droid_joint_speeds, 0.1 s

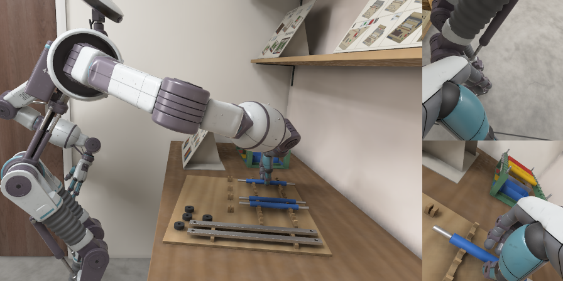R joints 91 71 -81 92 120 -47 -61, 696 -395 866, 5 11 -99, 46 88 12, 21, tips 21 37 153, 34 78 155, 9 79 155. L joints -34 35 8 128 50 -87 -62, -4 355 619, -53 33 -78, -1 92 40, 119, tips 21 14 152, 30 -130 154, 6 -130 154. Torso joints 455. Base. Camera -14 -1360 1280, 42 88 -23, 91 -42 6

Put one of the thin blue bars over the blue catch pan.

[0.00, 0.00, 0.00, 0.00, 0.00, 0.00, 0.00, 0.83, 0.000, 0.000, 0.000, 0.000, 0.000, 0.000, 0.000, 0.000, 0.000, 0.00, 0.00, 0.00, 0.00, 0.00, 0.00, 0.00, 0.00, 0.000, 0.000, 0.000, 0.000, 0.000, 0.000, 0.000, 0.000, 0.000, 0.000, 0.000, 0.000, 0.00]
